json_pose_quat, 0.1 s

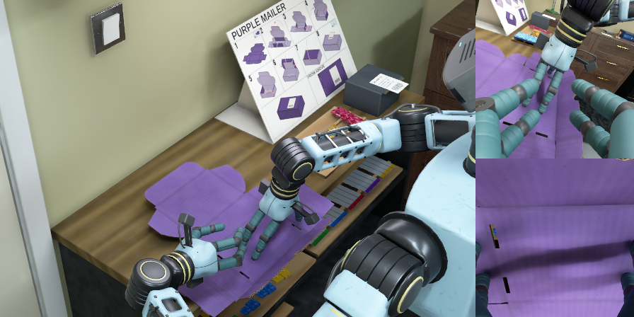R 454 20 809, 20 2 -98, -7 100 0, 112, tips 18 -77 124, 19 78 124, -19 77 124, -19 -77 125. L 422 182 921, 8 -97 -24, -95 -14 28, 31, tips 19 24 131, 19 -24 131, -19 -24 131, -19 24 131. Base. Camera -275 907 1879, 54 -58 -61, -73 -69 1
{"right": {"position": [0.454, 0.020, 0.809], "rotation": [0.099, -0.035, 0.995, 0.004], "gripper": 0.112, "thumb": [0.018, -0.077, 0.124], "index": [0.019, 0.078, 0.124], "middle": [-0.019, 0.077, 0.124], "ring": [-0.019, -0.077, 0.125]}, "left": {"position": [0.422, 0.182, 0.921], "rotation": [0.480, 0.650, -0.445, 0.387], "gripper": 0.031, "thumb": [0.019, 0.024, 0.131], "index": [0.019, -0.024, 0.131], "middle": [-0.019, -0.024, 0.131], "ring": [-0.019, 0.024, 0.131]}, "base": [0.000, 0.000, 0.000]}

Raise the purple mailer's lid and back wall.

{"right": {"position": [0.456, 0.019, 0.803], "rotation": [0.190, -0.034, 0.981, 0.010], "thumb": [0.018, -0.077, 0.125], "index": [0.019, 0.076, 0.124], "middle": [-0.019, 0.077, 0.125], "ring": [-0.019, -0.077, 0.124]}, "left": {"position": [0.473, 0.225, 0.934], "rotation": [0.537, 0.715, -0.328, 0.304]}}
